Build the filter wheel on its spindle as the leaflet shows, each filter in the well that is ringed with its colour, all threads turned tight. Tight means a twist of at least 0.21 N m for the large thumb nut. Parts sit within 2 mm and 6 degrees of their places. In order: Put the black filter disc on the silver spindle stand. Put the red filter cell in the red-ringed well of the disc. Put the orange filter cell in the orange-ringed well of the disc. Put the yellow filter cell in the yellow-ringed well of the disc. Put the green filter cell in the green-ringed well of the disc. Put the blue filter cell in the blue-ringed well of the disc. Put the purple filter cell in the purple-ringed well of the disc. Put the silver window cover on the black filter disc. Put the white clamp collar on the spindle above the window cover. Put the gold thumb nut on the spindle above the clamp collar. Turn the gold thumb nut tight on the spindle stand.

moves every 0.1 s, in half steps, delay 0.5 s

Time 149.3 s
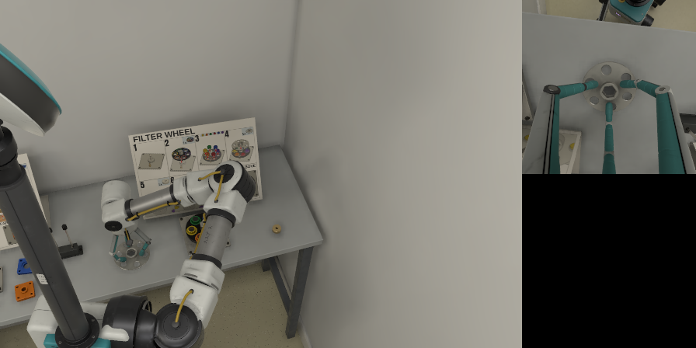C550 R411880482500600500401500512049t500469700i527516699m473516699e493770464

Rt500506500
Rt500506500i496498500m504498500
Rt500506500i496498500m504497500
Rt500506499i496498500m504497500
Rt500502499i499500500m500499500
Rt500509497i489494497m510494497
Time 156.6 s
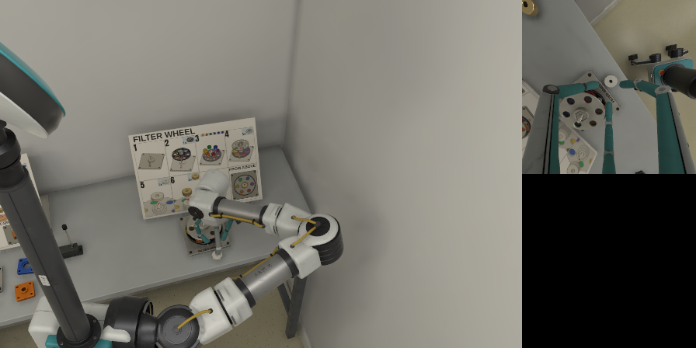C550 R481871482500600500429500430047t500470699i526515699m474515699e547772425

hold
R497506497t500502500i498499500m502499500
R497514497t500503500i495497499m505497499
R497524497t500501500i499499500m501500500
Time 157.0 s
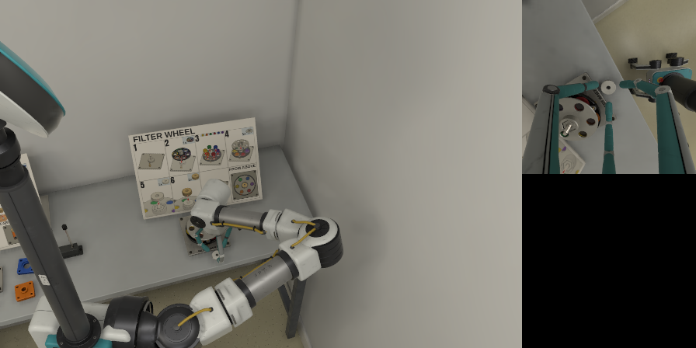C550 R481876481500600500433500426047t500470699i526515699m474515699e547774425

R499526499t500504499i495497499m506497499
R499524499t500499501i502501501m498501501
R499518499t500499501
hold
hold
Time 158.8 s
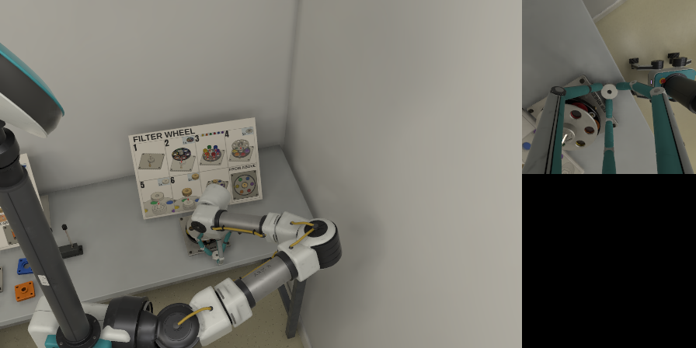C550 R481882482500600500433500426030t500480699i519511699m482511699e547777426

R497452500
R496426504e505464485
R489406515
R483394529
R469402552
R457424575
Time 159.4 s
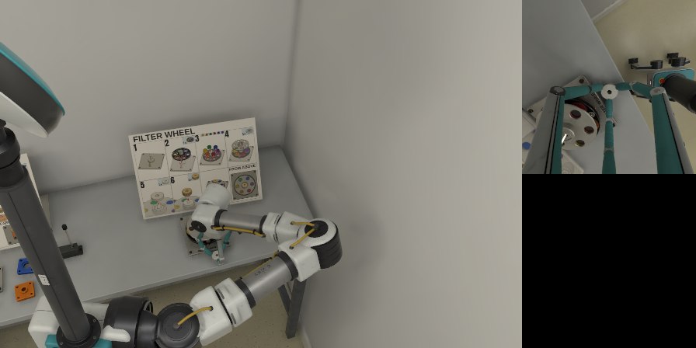C550 R481879481500600500433500426029t500480699i518511699m482510699e547776425

R449454590e442470567
R446480595
R452500581
R465514559
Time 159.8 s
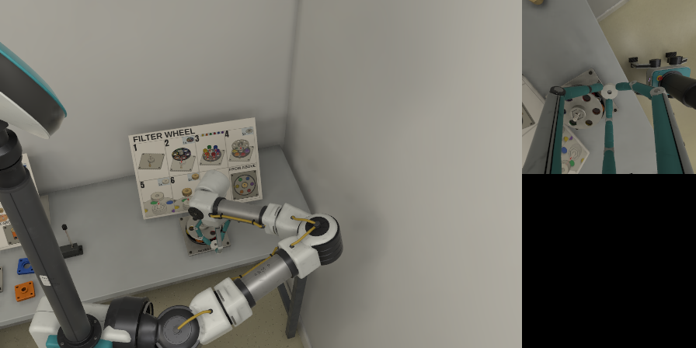C550 R479865486500600500433500426029t500480699i518511699m482510699e545769426

R477518534
hold
R496504504503500500500
hold
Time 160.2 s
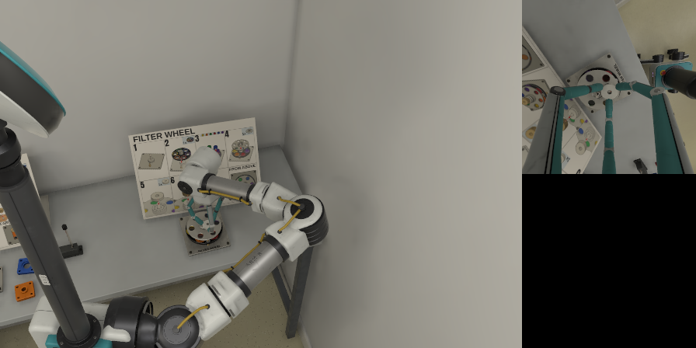C550 R471859500500600499433500426029t500480699i518511699m482510699e535765438

hold
hold
R500502500
R500506500
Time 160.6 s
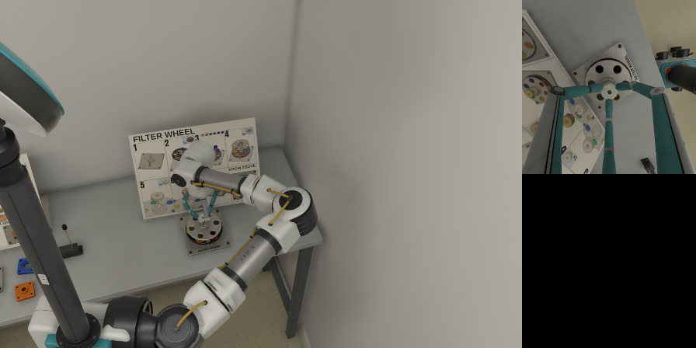C550 R469862504500600500433500426029t500480699i518511699m482510699e532767441

R500510500
R499514499
R499516499
R497518497
R499518499
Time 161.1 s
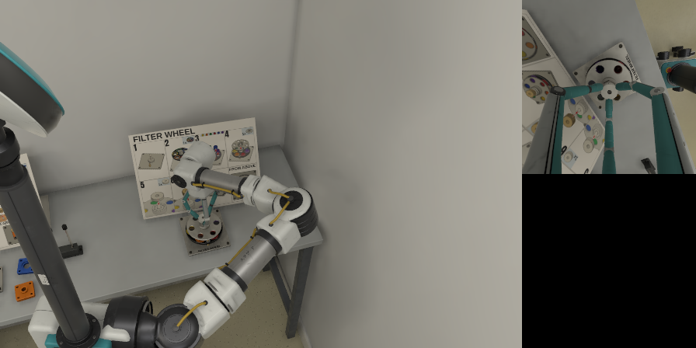C550 R469862505500600500433500426029t500480699i518511699m482510699e532767441

R497516500
R499512499i491495498
R499510499
hold
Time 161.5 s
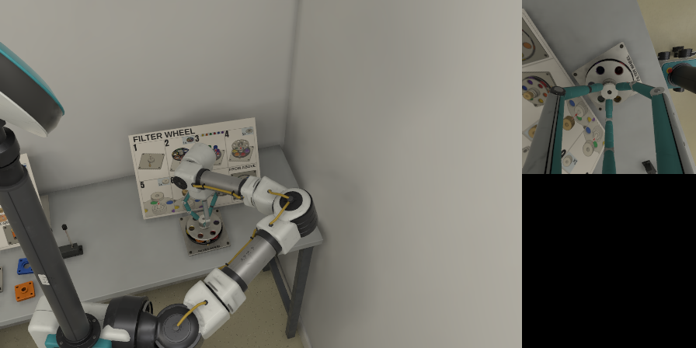C550 R469865505500600500433500426029t500480699i518511699m482511699e532768442

hold
hold
Rt500504499i493496498m507496498
Rt500502499i498499499m502499499
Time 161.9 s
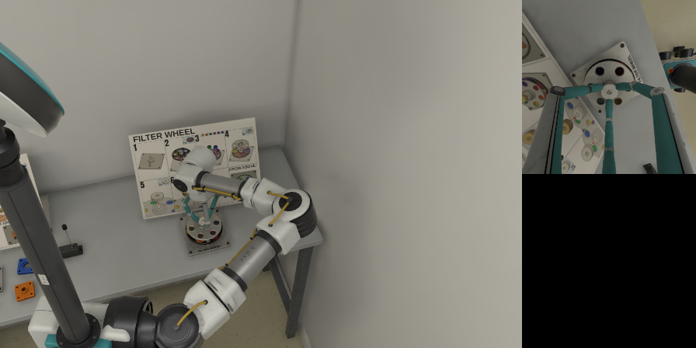C550 R469868505500600500433500426029t500480699i518511699m482511699e532770442

Rt500499500i501500500m499500500
Rt500499500i501501500m499501500
Rt500498500i502501500m499501500
Rt500497500i502501500m498501500
Rt500495500i504502500m496502500
Rt500495500
hold
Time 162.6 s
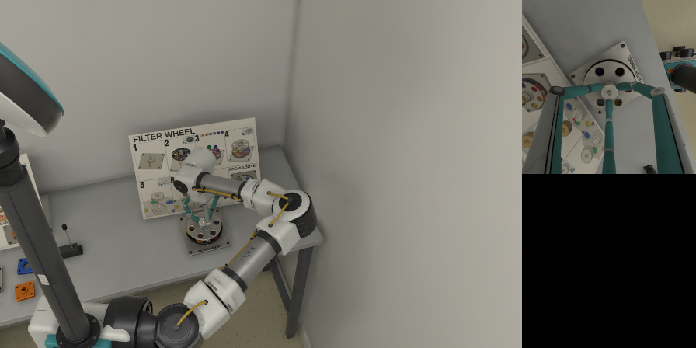C550 R469868505500600500433500426032t500479699i519513699m480512699e532770442

Ri501500500
R497494497
R499478499
R504460499t500500501e506480489
R533446500500502500500e521476473
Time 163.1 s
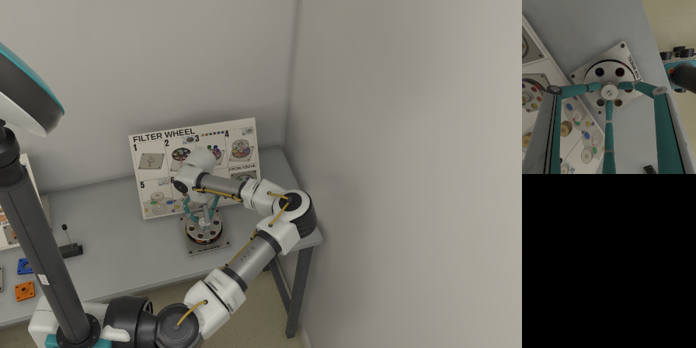C550 R469868505500600500433500426042t500473699i523515699m477514699e532770442

R565442500500506500500e536478456
R600450503500508500500e549490444
R626464504500510500500e555504439
R638478506500512500500e555508436
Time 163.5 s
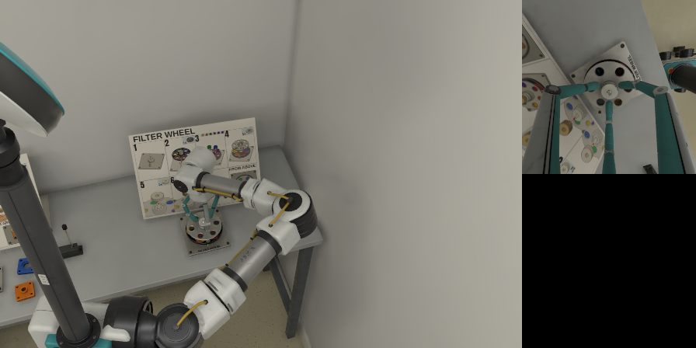C550 R470866505500600500433500426042t500472699i524514699m476514699e532769442

R644488504500514500500
R646498505500516500500
R646506505500516500500
R643520505499514499500e533526456
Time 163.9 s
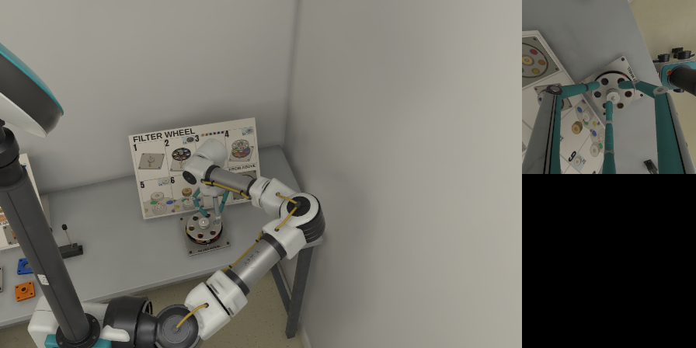C550 R483858506500600500430500428042t500473700i524514699m476514699e538766434

R637536505499514499500e526526466
R616558502500512497500e518528478
R591576501500510497500
R558576501501508499500
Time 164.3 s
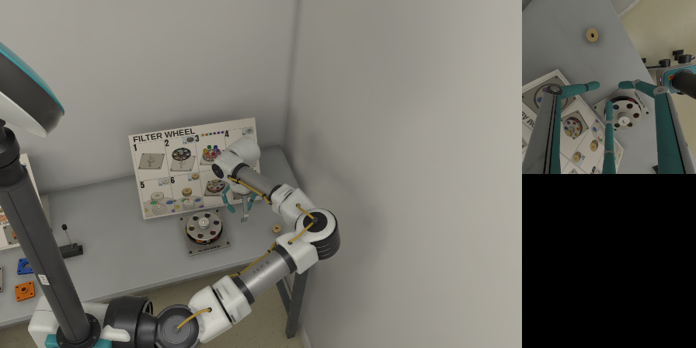C550 R506858507499600500425499434042t500473700i524514699m476514699e546769424

R530566500
R510544499
hold
R499506499
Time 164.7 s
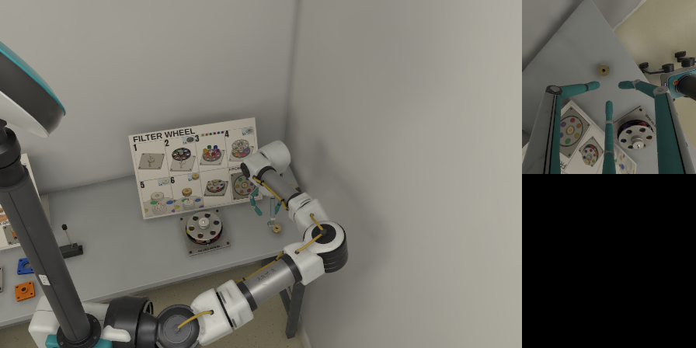C550 R526866507499600500420499440042t500473700i524514699m476514699e550773420

hold
hold
hold
R499506499499500499500i500499500
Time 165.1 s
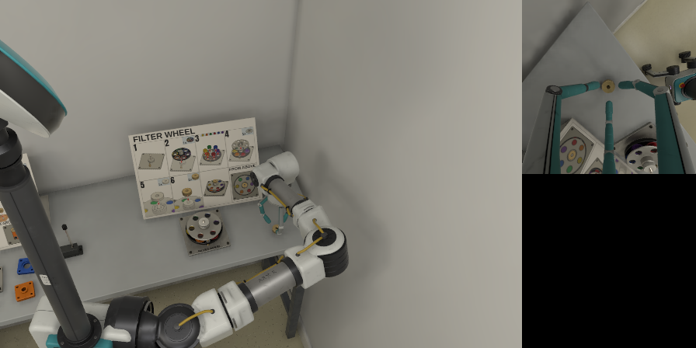C550 R530875507499600500419499441042t500473700i524514699m476514699e550777420

R499514499
R499524499
R499526499
R499524499
R499516499
hold
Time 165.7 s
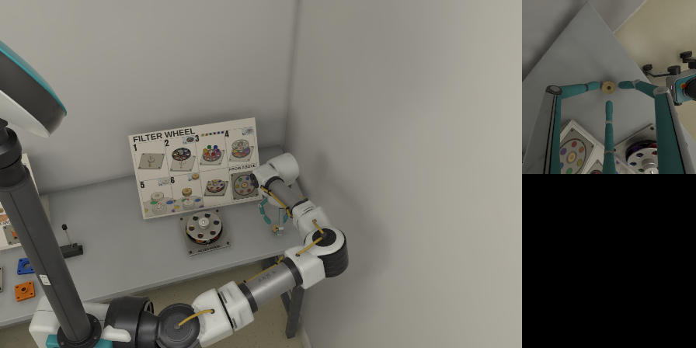C550 R530875507500600500419500442042t500473700i524514699m476514699e550777421

R497502497
hold
hold
Rt500506500i496498500m504498500
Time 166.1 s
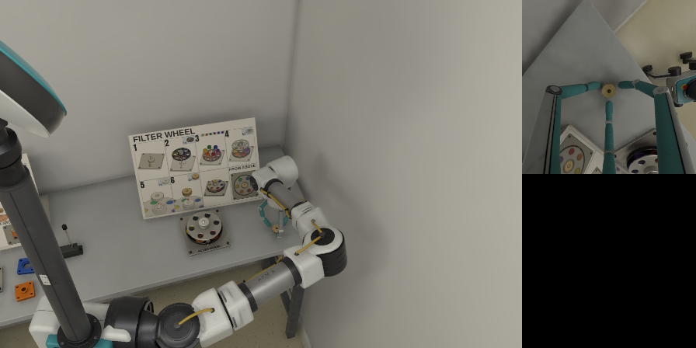C550 R530880508500600499419500442042t500473700i524514699m476514699e549779422

hold
Rt500506500i496498500m504498500
Rt500506500i496498500m504497500
Rt500506500i496498500
Rt500506499i496498500m504498500
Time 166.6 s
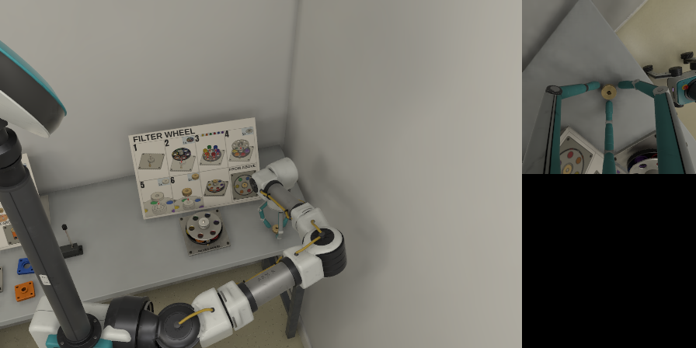C550 R530881507500600500419500441042t500473700i524514699m476514699e550779422

Rt500504499i497498499m503498499
Rt500509497i489493496m511493496
Rt500515495i481488493m518488493
Rt500517494i479487492m521487492
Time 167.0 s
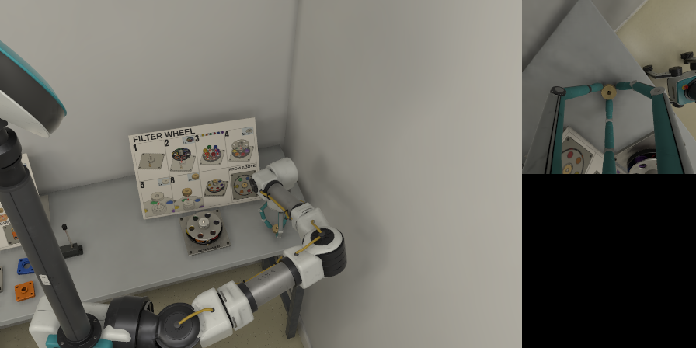C550 R530881507500600500419500441028t500481700i518511699m482511699e550779422

R496486498
R496468498501498499500i480488492m520488492e501486499
R490438498501490499500
R478410496500480500500
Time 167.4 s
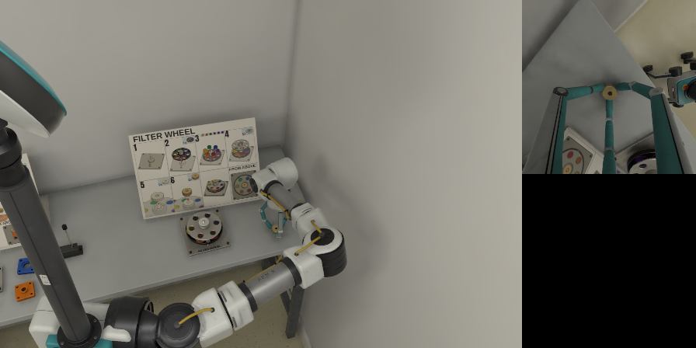C550 R530881507500600500419500442025t500483700i517510699m483511699e550779422

R452394495500466500500
R422394492500454500500
R396408493500444500500e484464518
R373430492500438500500e475464531
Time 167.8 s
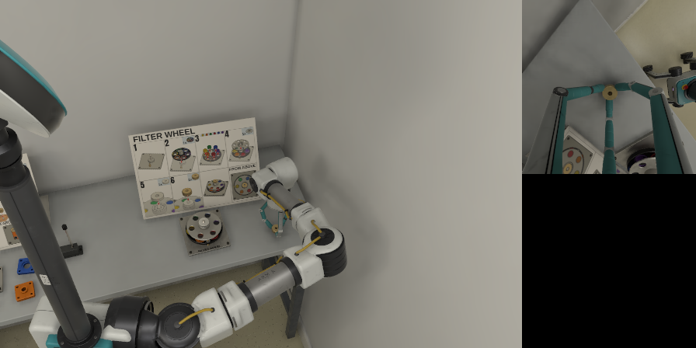C550 R530879508500600500419500441024t500484699i517510699m484510699e550778421

R359454491499434499500
R350474491499432499500
R346488489500432500500
R346496489500434500500e453490559
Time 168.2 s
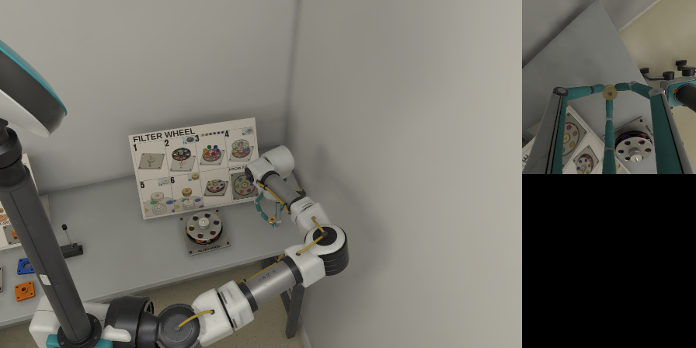C550 R523864507500600500431500427024t500484699i517510699m484510699e549772421

R350502488499440501500e449490560
R357506489499448501500e448492559
R380514490499460501500e452498552
R411524492501474501500
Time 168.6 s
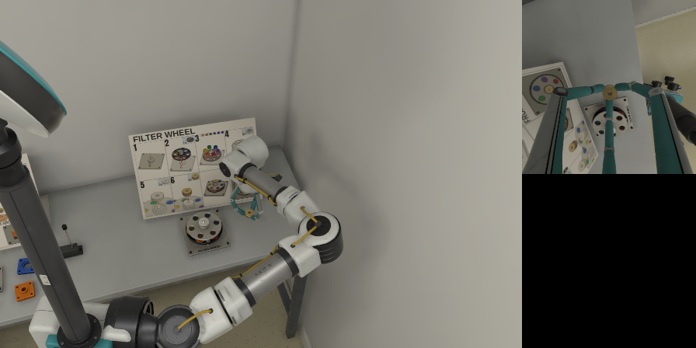C550 R501856506501600500461500408024t500484699i517510699m484510699e543768428

R445524493501484501500
R472518496
Rt500515495i479489492
hold
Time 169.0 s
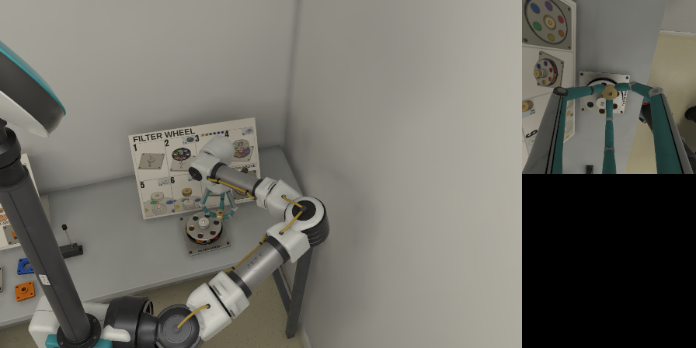C550 R478857505501600500493500400024t500484699i517510699m484510699e535766438

hold
hold
R500500500
R501504501
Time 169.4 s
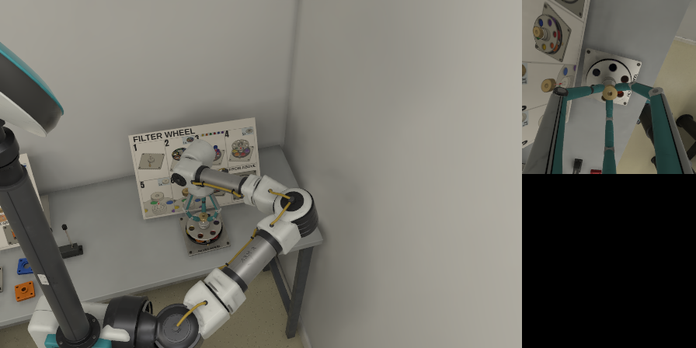C550 R469861505500600500502500400024t500484699i517510699m484510699e532767441

R501508501
R500508500
R499508499
R499506499
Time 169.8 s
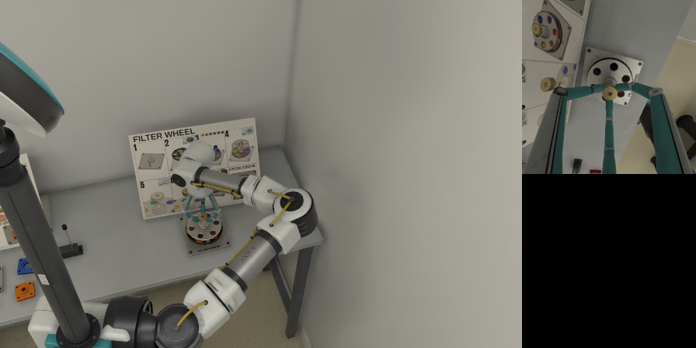C550 R469861505500600500503500400024t500484699i516510699m484510699e532767441

hold
hold
hold
hold
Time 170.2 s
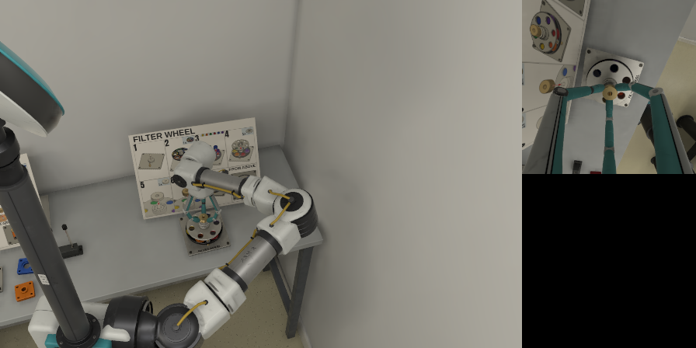C550 R469863505500600500502500400024t500484699i516510699m484510699e532768441

R499498499500546500500
R500498497500594500500e500492497
R500498497500632500500
R500498494500646500500
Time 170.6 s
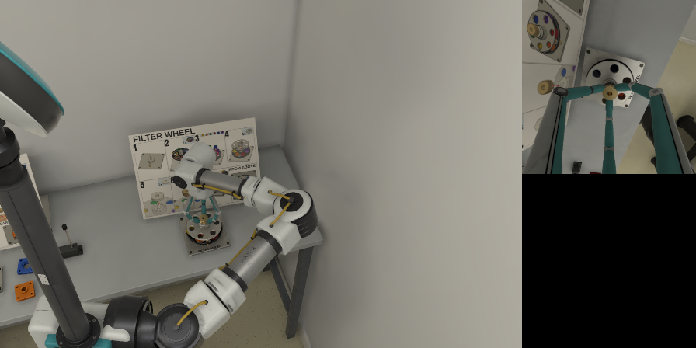C550 R469864505500600500502500400024t500484699i516511699m483510699e532769441

R499498496500652500500e499490499
R499498496500654500500
R497498494500654500500
R497498494500654500500e497490500
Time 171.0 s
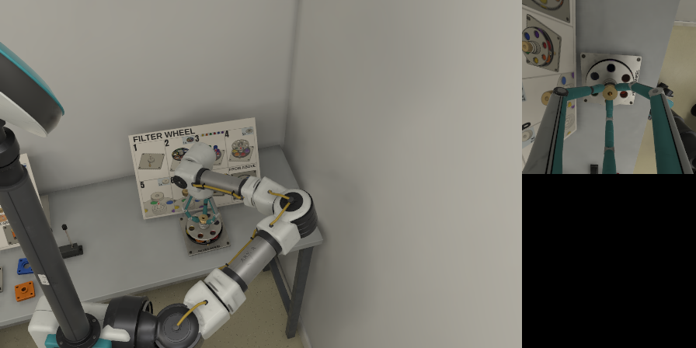C550 R469864505500600500466500406024t500484699i516510699m484511699e532768441

R496498496500654500500
R496496496500654500500e497488500
R494498497500654500500e496490501
R494498497500654500500
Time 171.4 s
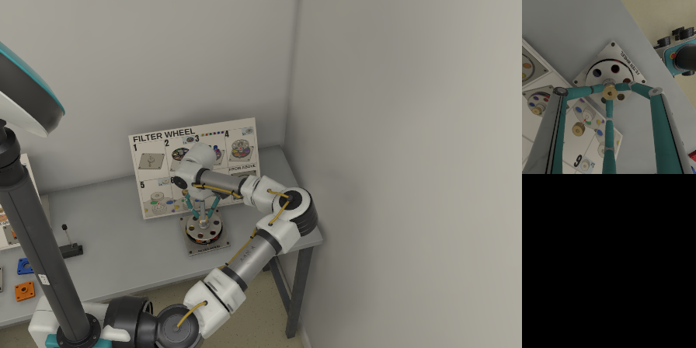C550 R470864505500600500408500462024t500484699i517510699m484511699e532766441

R494498497500654500500e494484500
R496498498500654500500
R494496500500654500500
R496498501500654500500e494486500
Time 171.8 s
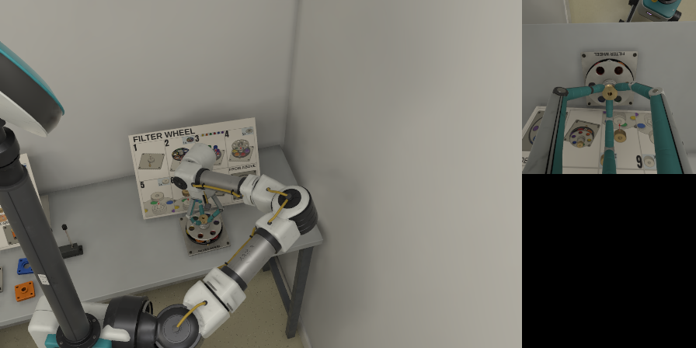C550 R469864504500600500410500543024t500484699i517510699m484511699e531764441

R496498501500654500500
R497498500500654500500e494486500
R497498500500654500500
R499498501500652500500e493480498
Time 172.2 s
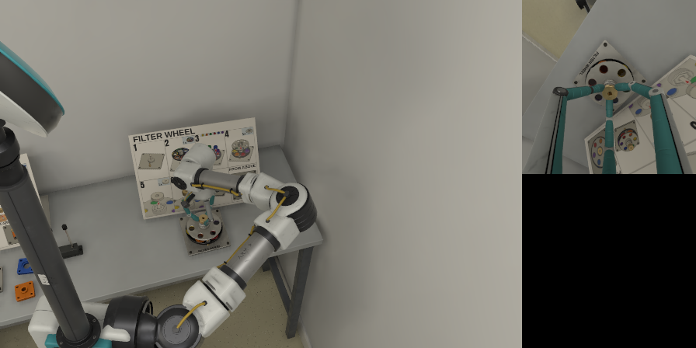C550 R469864504500600500471500596024t500484699i517510699m484510699e530762442

R499498501500652500500t500515495i478490491m519487492
R500498500500654500500
R500498500500654500500e493482498
R500498497500646500500
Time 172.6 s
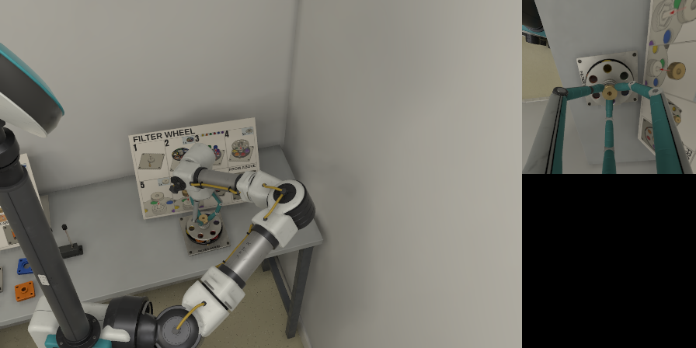C550 R469864504500600500552500586024t500484699i517510699m484510699e528760442

R500496497500608500500
hold
hold
hold
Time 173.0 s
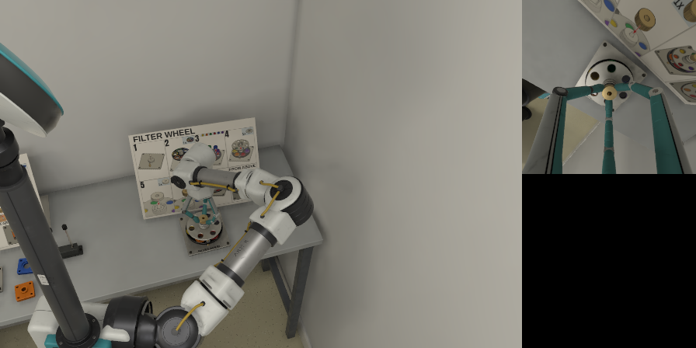C550 R469864505499600500598501519024t500483699i516510699m483509699e527757442

hold
hold
R499498496t500508498i490495497m510494497
Rt500501500i500500501m500500501
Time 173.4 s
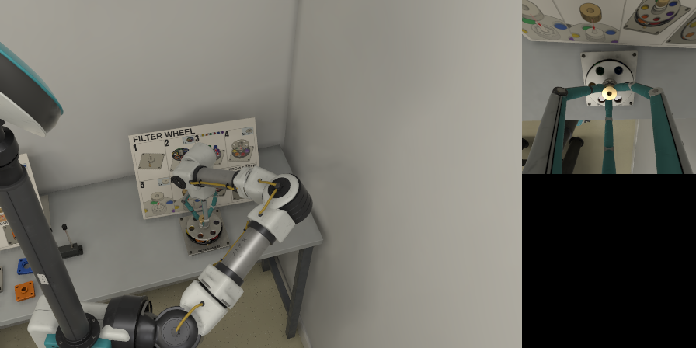C550 R469864505499600500596501473024t500483699i516510699m483509699e526755442

Rt500499500i501501500m499500500
Rt500499500i501501500m499501500
Rt500499499i501501499m498501499
R499498499t500498500i502501500m497502500
Rt500497500i502502500
Rt500497500i501501500m499500500
Rt500497500
Rm500501500
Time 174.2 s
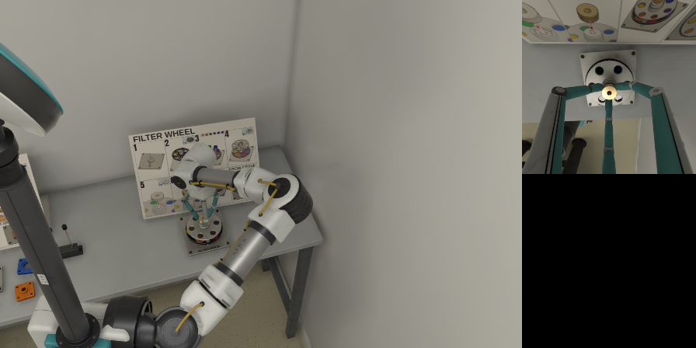C550 R469864504499600500596501473028t500480700i518511699m482510699e526755442

R496498498501474499500i501500500m500501500
R497498497501428499500e504512502
R497498497500384500500
R499498499500356500500e510518499
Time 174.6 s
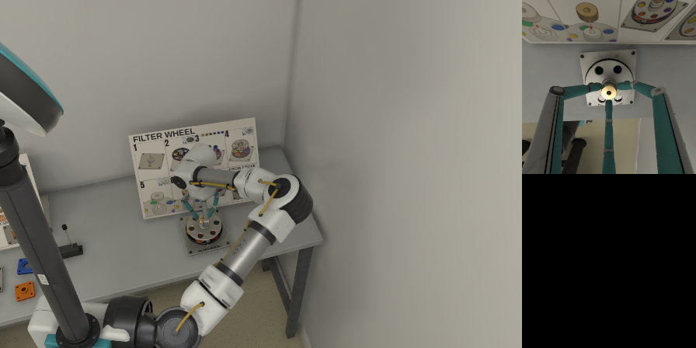C550 R469864504499600500596501473034t500477700i520512699m479511699e526755442

R499496499500344500500
R499496499501340499500
R497498497500340500500e511526501
R499498499500338500500
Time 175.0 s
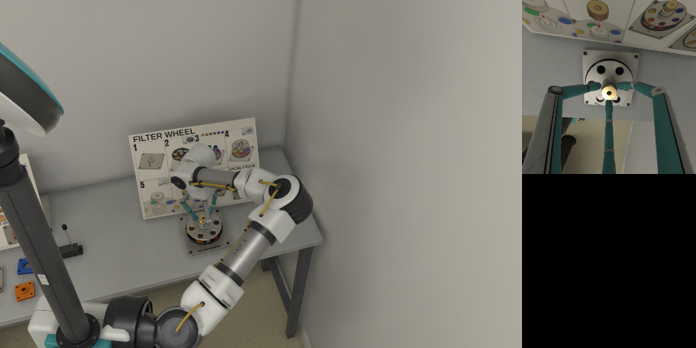C550 R469864504500600500600500501035t500476700i521512699m480512699e527756442

R499498499500338500500e508520500
R496498498500338500500
R497496497501338499500e509514498
R497496497500338500500
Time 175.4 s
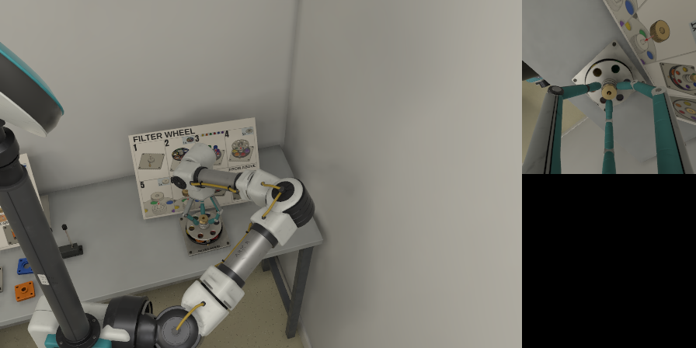C550 R469864504500600500565500576035t500476700i521512699m480512699e529759442

R499498499500338500500e507516499
R499498499500340500500
R497498500500340500500e507516499
R497498497500338500500
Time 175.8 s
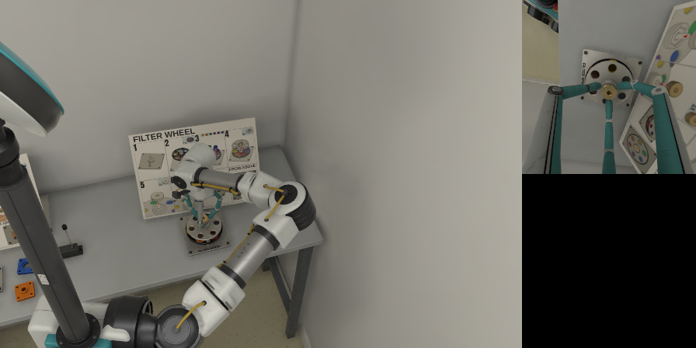C550 R469864504500600500482500598035t500476700i521512699m480512699e530762442

R496498498500338500500e504510499
R499498499500338500500
R499498499501338499500e506512497
R499496499501338501500
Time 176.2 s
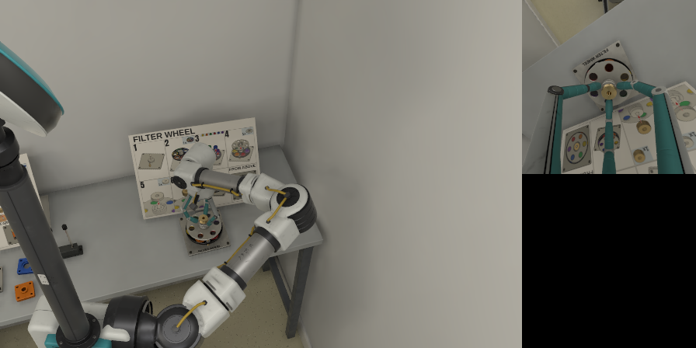C550 R469864504500600500413500550035t500476700i521512699m480512699e531765442

R497496497501338501500e506510497
R497498497500338500500
R497498497501338499500
R497498497501338499500e504510499
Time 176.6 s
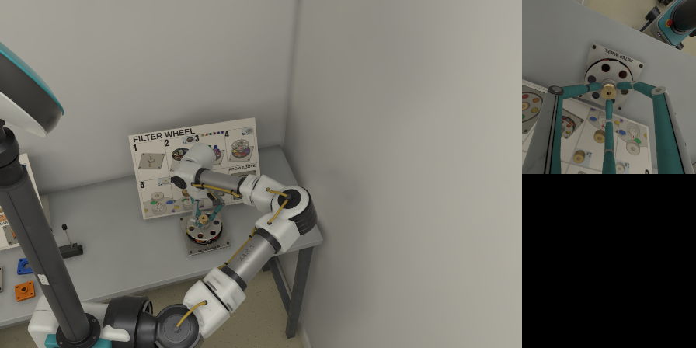C550 R469864505500600499407500465035t500476700i521512699m480512699e531766442

R499498499500340500500
R499498499500340500500
R499498499500366500500e506512497
R499498499500410500500
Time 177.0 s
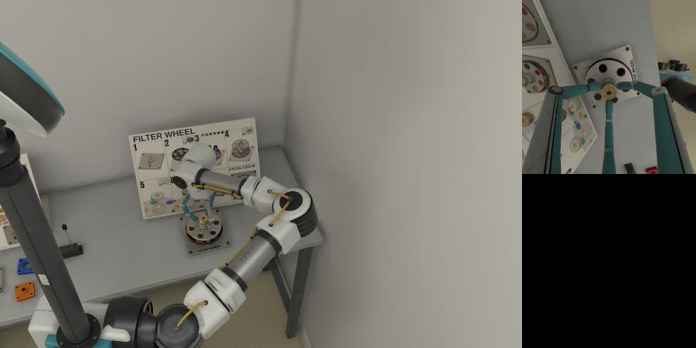C550 R469864504500600500468500405035t500476700i521512699m480512699e532768441

hold
hold
hold
hold
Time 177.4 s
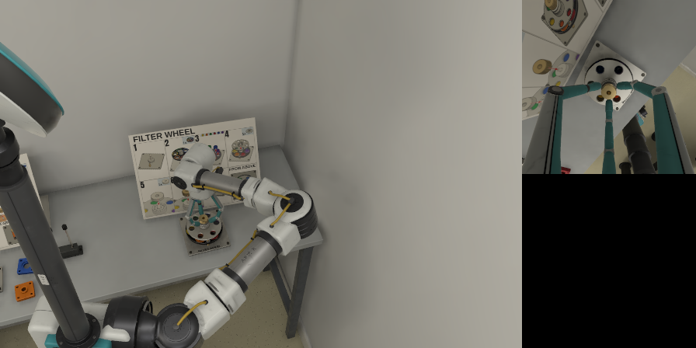C550 R469864504500600500550500413035t500476700i521512699m480512699e532770441

hold
Rt500503500i498499501m501499501
Rt500505500i496498501m503498501
Rt500505500i496498500m504498500
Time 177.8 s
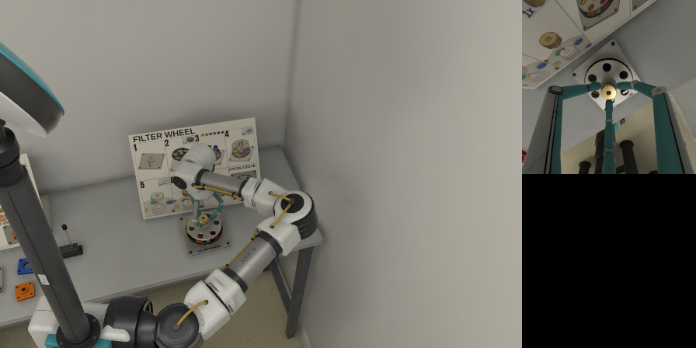C550 R469864504500600500566500425035t500476700i521512699m480512699e532770441

Rt500505500i495497500m505497500
Rt500500499i495497500m505497500
Rt500502499i498499499m502499499
Rt500507498i492496497m507496497
Rt500513497i487492495m513493495
R496498498500508500500t500514496i484491494m516491494
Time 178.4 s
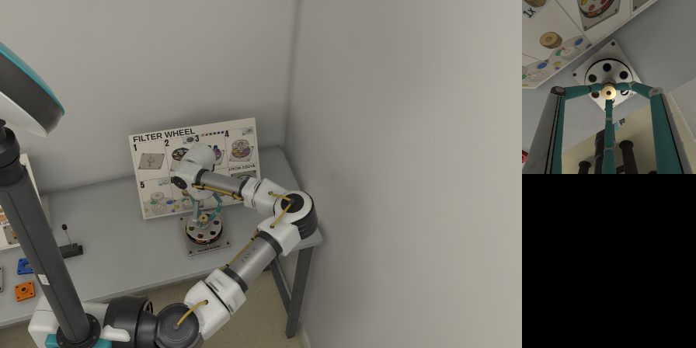C550 R469864504500600500566500425027t500480700i517510700m483510700e532770441

R497496497500548500500i484490494
R497496497500596500500e501498499
R499496499500634500500m514490494e502490496
R499498499500652500500
R499498499500658500500
R497496497500662500500e497490500
